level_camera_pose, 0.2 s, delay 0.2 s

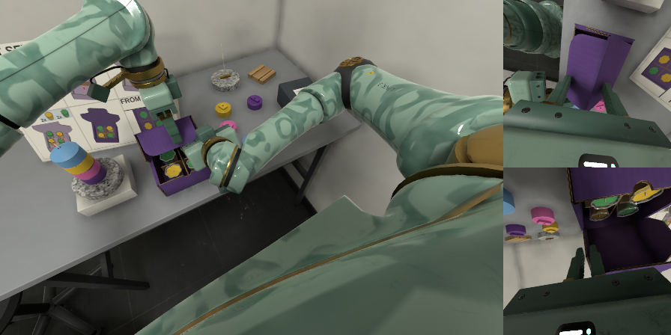R -129 390 342, -46 46 76, -83 6 -55, 12. L -182 349 324, 5 99 -9, -47 10 88, 58. Base. Camera 518, 0 85 53, 100 0 0
R468597335454546576417506445012 L454587331505599491453510588058 B500500500

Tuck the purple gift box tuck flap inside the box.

R471593332456548576413500450012 L454588331505600492453510588058
